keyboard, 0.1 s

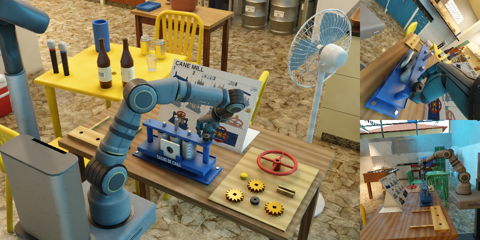R 87 828 1229, 0 100 1, -71 -1 70, 21, tips 12 16 104, 13 63 105, 5 37 59. Base. Camera 985, 0 52 85, 100 0 0

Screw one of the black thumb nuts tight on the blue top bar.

> d15 s1
